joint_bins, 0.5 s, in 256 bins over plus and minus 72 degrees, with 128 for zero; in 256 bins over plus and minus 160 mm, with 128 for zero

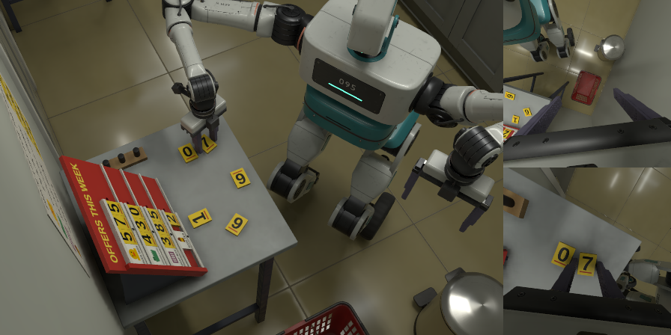R joints 100 68 -97 121 -85 90 153, 379 -295 12, 0 0 -100, -98 17 0, 48. L joints -12 136 38 87 -44 107 -155, 376 339 311, 0 0 -100, 0 100 0, 128. Torso joints 221. Camera 1073 293 1464, -42 -26 -87, -56 83 2

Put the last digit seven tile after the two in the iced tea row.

128 128 128 128 128 128 129 58 128 128 128 128 128 128 128 255 128
